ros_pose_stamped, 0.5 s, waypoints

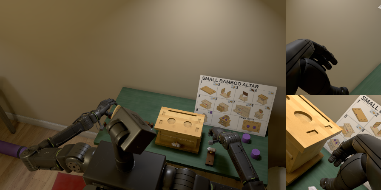R 484 -281 155, 10 25 -96, 94 29 17, 30, tips 13 18 105, 17 60 105, 4 61 105, -10 61 102, -23 62 91. L 510 271 205, 66 -24 -71, -67 24 -70, 43, tips 12 -11 104, 18 -67 105, 3 -67 105, -10 -67 102, -24 -69 92. Base. Camera -415 -268 1342, 66 25 -70, 30 -95 -6
right_pose: {position: {x: 0.4839, y: -0.2813, z: 0.1551}, orientation: {x: -0.582, y: -0.802, z: -0.131, w: 0.036}}
right_gripper: {position: 0.0299}
right_thumb: {thumb_x: 0.0126, thumb_y: 0.0181, thumb_z: 0.1046}
right_index: {index_x: 0.0174, index_y: 0.0602, index_z: 0.1048}
right_middle: {middle_x: 0.0038, middle_y: 0.0612, middle_z: 0.1051}
right_ring: {ring_x: -0.0104, ring_y: 0.0612, ring_z: 0.1025}
right_little: {little_x: -0.0232, little_y: 0.0624, little_z: 0.0915}
left_pose: {position: {x: 0.5104, y: 0.2709, z: 0.2045}, orientation: {x: -0.532, y: 0.756, z: -0.311, w: 0.218}}
left_gripper: {position: 0.0428}
left_thumb: {thumb_x: 0.0123, thumb_y: -0.0113, thumb_z: 0.1040}
left_index: {index_x: 0.0178, index_y: -0.0668, index_z: 0.1051}
left_middle: {middle_x: 0.0028, middle_y: -0.0666, middle_z: 0.1049}
left_ring: {ring_x: -0.0104, ring_y: -0.0672, ring_z: 0.1020}
left_little: {little_x: -0.0235, little_y: -0.0686, little_z: 0.0919}
base: {forward: 0.0000, left: 0.0000, turn_left: 0.000}

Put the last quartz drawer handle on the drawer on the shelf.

right_pose: {position: {x: 0.4956, y: -0.2962, z: 0.0565}, orientation: {x: -0.696, y: -0.718, z: 0.002, w: 0.001}}
right_gripper: {position: 0.0302}
right_thumb: {thumb_x: 0.0126, thumb_y: 0.0175, thumb_z: 0.1045}
right_ring: {ring_x: -0.0104, ring_y: 0.0608, ring_z: 0.1018}
left_pose: {position: {x: 0.5103, y: 0.2710, z: 0.2044}, orientation: {x: -0.532, y: 0.757, z: -0.311, w: 0.218}}
left_gripper: {position: 0.0432}
left_thumb: {thumb_x: 0.0125, thumb_y: -0.0112, thumb_z: 0.1040}
left_middle: {middle_x: 0.0029, middle_y: -0.0667, middle_z: 0.1048}
left_ring: {ring_x: -0.0104, ring_y: -0.0673, ring_z: 0.1020}
left_little: {little_x: -0.0236, little_y: -0.0688, little_z: 0.0919}
base: {forward: -0.0001, left: 0.0001, turn_left: 0.000}
